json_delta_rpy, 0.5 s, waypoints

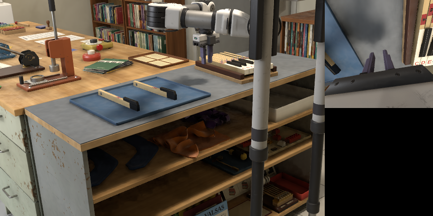R 672 -138 104, 0 -1 -100, -6 -100 1, 24. Camera -723 1136 573, 76 -56 -34, -61 -79 -5

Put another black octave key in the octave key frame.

{"arm": {"position": {"x": -2.4, "y": 209.8, "z": -7.7}, "rotation": {"roll": 0.4, "pitch": -0.1, "yaw": 3.5}}}
